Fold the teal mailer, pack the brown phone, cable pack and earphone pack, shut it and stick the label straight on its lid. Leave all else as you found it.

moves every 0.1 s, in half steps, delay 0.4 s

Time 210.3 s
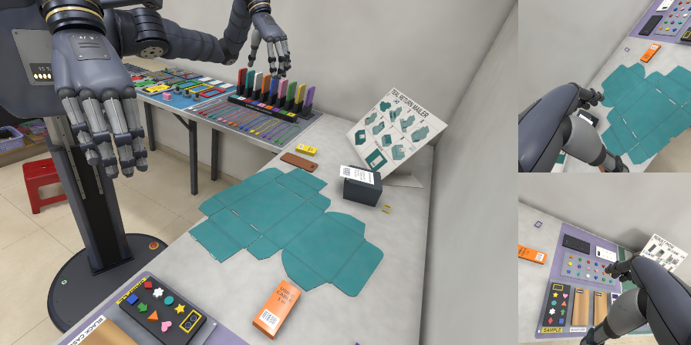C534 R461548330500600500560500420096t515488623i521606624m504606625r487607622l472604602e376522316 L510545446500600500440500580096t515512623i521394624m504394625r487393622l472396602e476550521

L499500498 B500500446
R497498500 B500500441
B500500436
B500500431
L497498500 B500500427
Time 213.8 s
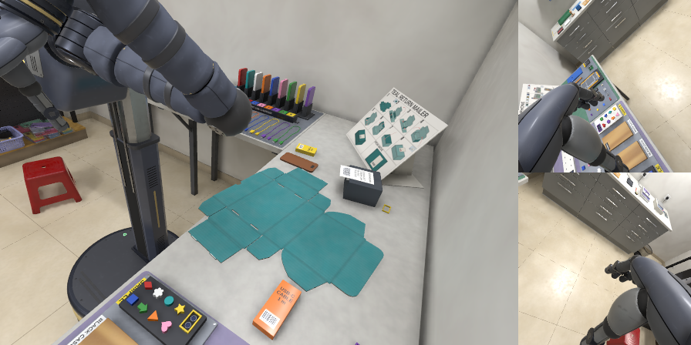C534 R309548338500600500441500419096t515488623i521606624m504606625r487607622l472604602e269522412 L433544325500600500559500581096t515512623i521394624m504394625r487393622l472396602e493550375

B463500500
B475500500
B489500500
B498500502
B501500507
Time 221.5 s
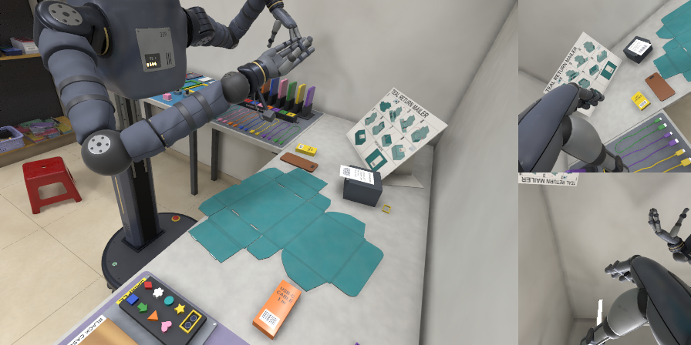C534 R537527431576436495522518596096t515488623i521606624m504606625r487607622l472604602e432580370 L529544542500600500414500551096t515512623i521394624m504394625r487393622l472396602e470550599

R451640462589528565500e454534514
R444616466572532557500e464524509
R444588463556536550500e475512505
R447564460542536543500e484506503
R449546459533536535500e490502500
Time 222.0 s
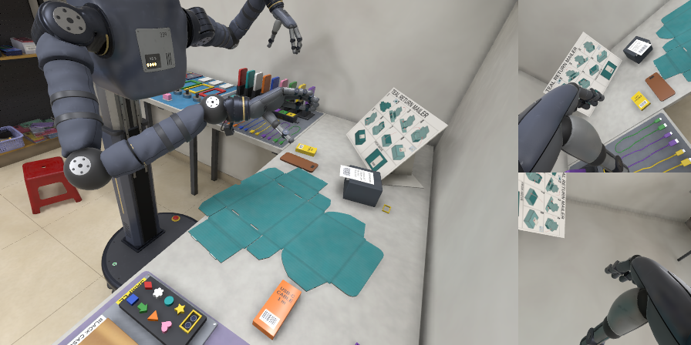C534 R535570408585534459553447566096t515488623i521606624m504606625r487607622l472604602e417593374 L529544542500600500414500551096t515512623i521394624m504394625r487393622l472396602e471550599

R452534459527536530500e495500497
R451526462523536528500e497498497
R452522467519534526500e499498498
R453520471516530523500e499498498
R455516477514528520500e497500497
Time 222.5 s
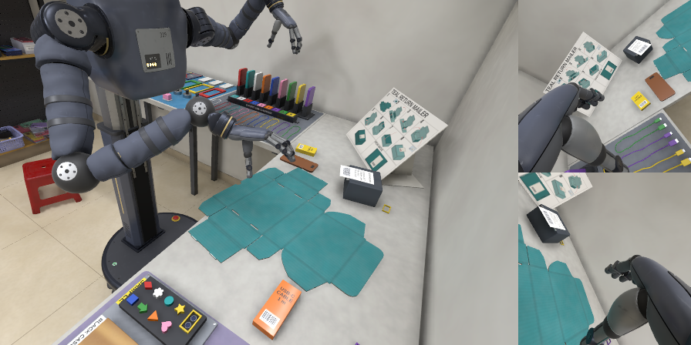C534 R519595398546584470589456513096t515488623i521606624m504606625r487607622l472604602e410597375 L529544542500600500414500551096t515512623i521394624m504394625r487393622l472396602e471550599

R458510480511524517500e499498498
R463508483510522515500e499498498
R469508487509518514500e502498499
R475506492506514511500e502500499
R481504492503512507500
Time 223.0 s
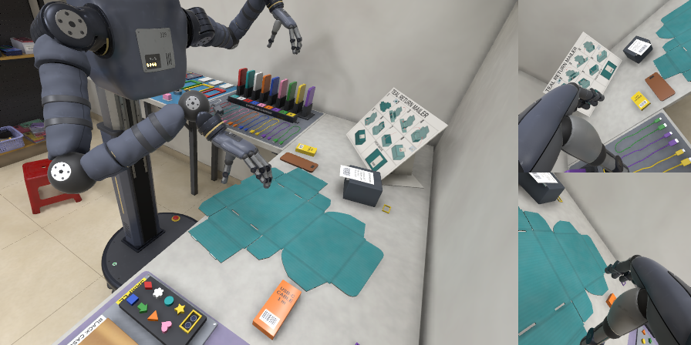C534 R504602390517596477595478478096t515488623i521606624m504606625r487607622l472604602e408597374 L529545542500600500414500551096t515512623i521394624m504394625r487393622l472396602e471550599

R488502494502508506500
R493500498
hold
R500500500500500500500
hold
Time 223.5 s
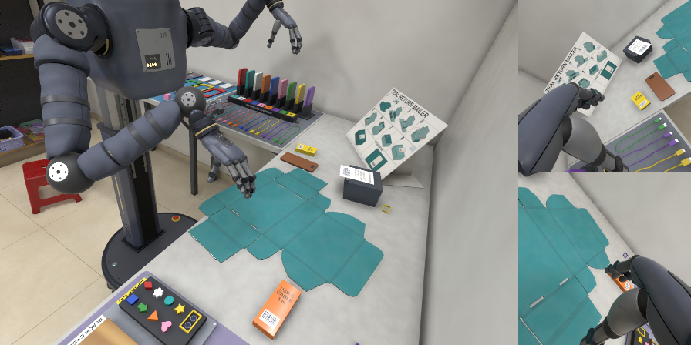C534 R495604387503598483592490461096t515488623i521606624m504606625r487607622l472604602e408597374 L529544542500600500414500551096t515512623i521394624m504394625r487393622l472396602e471550599

hold
Lt501499500i500499500
Lt524485503i501491496m500495499r500499500
Lt552455494i502480490m500483497r499490497l499497498
Lt557427475i505465476m500470490r498479491l496495496
Lt529412456i505469475m500463481r496475486l491488490
Lt494427458i503483484m500476486r496475482l489482483
Lt480457474i501495494m501488490r497484486
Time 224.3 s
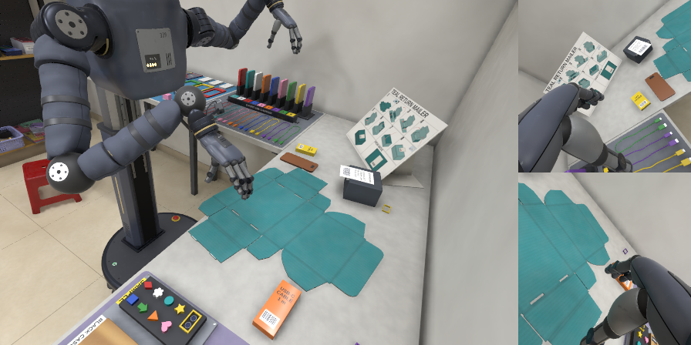C534 R495604387501599483591492459096t515488623i521606624m504606625r487607622l472604602e408597374 L529544542500600500414500551096t529504625i521391623m504391625r487392621l472396602e471550599

Lt483482491i500498498m501493493r499491491l496492491
Lt489494498r500496495l499497496
Rt501501500i500501500 Lt494497499
Rt524515503i501509496m500505499r500501500 Lt497498499
Rt552545494i503520490m500517497r499510496l499503498
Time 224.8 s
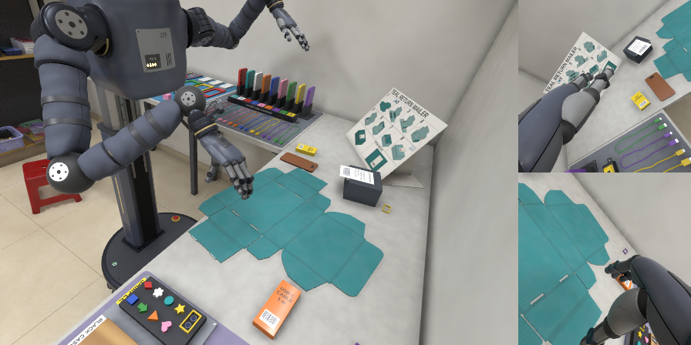C534 R495604387501599483591492459096t515488623i521606624m504606625r487607622l472604602e408597374 L529544542500600500414500551031t563401577i526358598m504351607r483358601l461379588e471550599

Rt557573475i505535476m500530490r498521491l496505496
Rt529588457i505531475m500537481r496525487l491512490
Rt494573458i503517484m500528481r496525482l489518483
Rt480543474i501505494m501514488
Rt483517491i500502498m501506494r499511490l496508491
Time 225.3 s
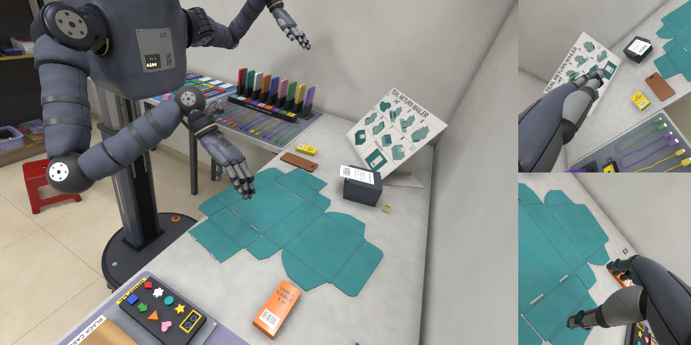C534 R495604387501599483591492459089t555515623i523618618m504618624r487613620l471605602e408597374 L529544542500600500414500551030t556396575i526356597m505347602r483355597l461379588e471550599

Rt489507498l499503496
hold
Rr500500499 L501502502
Rt499501499 L505506503500498500500
L508512507498496501500
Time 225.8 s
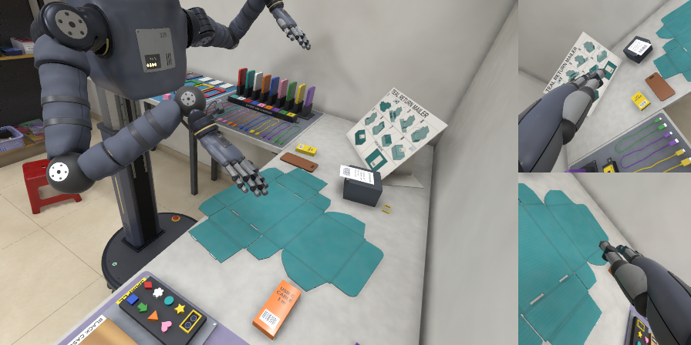C534 R495604387501599483591492459032t560601576i527644597m505653603r483644599l461621588e408597374 L529544542500600500414500551030t556396575i526356597m505347602r483355597l461379588e471550599

L510518510497496503500e499518496
L514524511496494501500e499526493
L519530513496494501500e497528493
L520536512497494503500e492532493
L522544511497492503500e492538491
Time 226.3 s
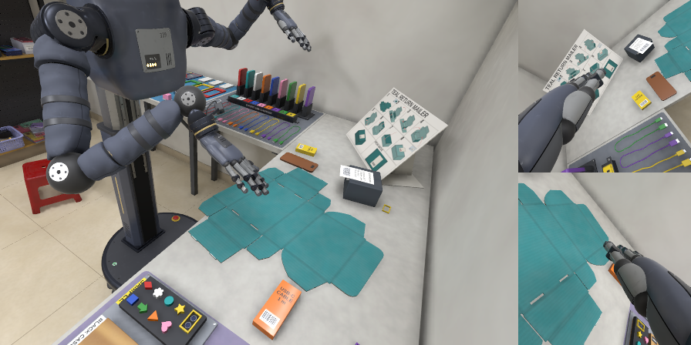C534 R495604387501599483591492460030t556604575i527644597m505653602r483645597l461621588e408597374 L530546543499600499413500550030t556396575i526356597m505347602r483355597l461379588e470551599

L525552508494492502500e496542485
L528560506494494505500e499548483
L530566499495496504500e502550477
L530570489495496504500e504554473
L529574479495498504500e508556468
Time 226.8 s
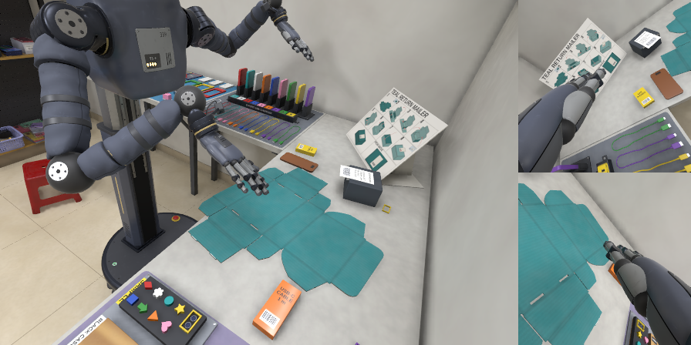C534 R495604387501599483591492459030t556604575i527644597m505653602r483645597l461621588e408597374 L536557546497600495410499544030t556396575i526356597m505347602r483355597l461379588e469559597

L530578468495500504500e513558461
L529580453495504504500e516558456
L529580440497508503500e521558452
L528576426497510503500e524556447
L525570413498512501500e529552440
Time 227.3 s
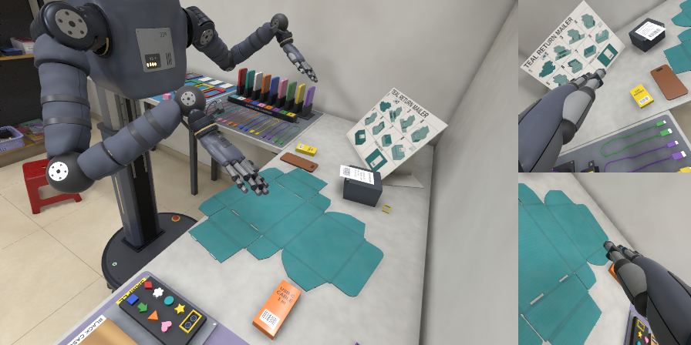C534 R495604387501599483591492459030t556604575i527644597m505653602r483645597l461621588e408597374 L544576543492599490409497541030t556396575i526356597m505347602r483355597l461379588e470574590

L521562403499516498500e531546436
L518554392501518494500e532542435
L515544385502520493500e535536433
L511534380502522493500e537528431
L508524380502522490500e537522431
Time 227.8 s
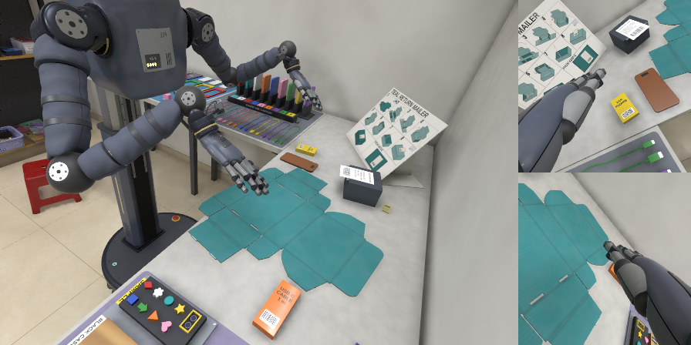C534 R495604387501599483591492459030t556604575i527644597m505653602r483645597l461621588e408597374 L551597523488599488413495550029t556396575i526356597m505347602r483355597l461379588e476589576

L504516381504522486500e534518434
L499508385504524486500e534512437
L496500390504524486500
L492496398505522483500
L491492409505520483500
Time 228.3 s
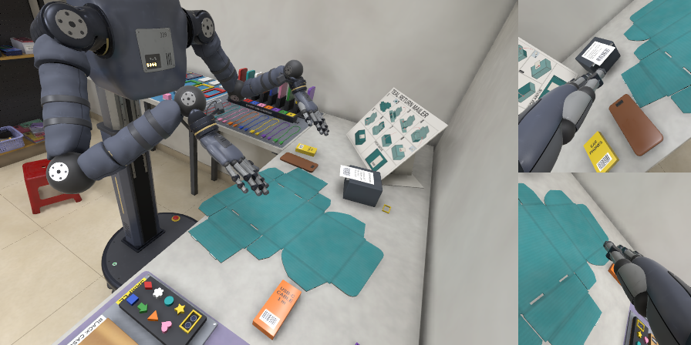C534 R495604387501599483591492459030t556604575i527644597m505653602r483645597l461621588e408597374 L554608490493600493425499566029t556396575i526356597m505347602r483355597l461379588e487597557

L490488421503518485500
L490488431503516487500
L490490444503512487500e517494471
L492490455502510490500e515492480
L492492468502508493500
